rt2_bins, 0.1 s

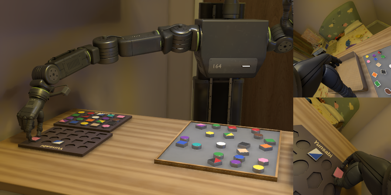R 480 -712 25, 0 0 -100, 92 -39 0, 17, tips 13 19 104, 13 60 105, 6 37 56, -8 35 50, -18 34 45. L 510 55 373, 0 0 -100, -100 0 0, 81, tips 13 10 103, 18 -89 104, 3 -90 105, -11 -90 102, -24 -88 86. Base. Camera 1631 -427 415, -97 5 -23, 5 100 1

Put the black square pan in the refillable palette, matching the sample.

0 129 130 133 128 128 130 187 128 127 128 128 129 128 128 128 130 128 127 129 128 127 129 128 128 128 128 128 128 0 128 128 128 128 128 128 128 128 128 128 128 128 128 128 128 128 128 128
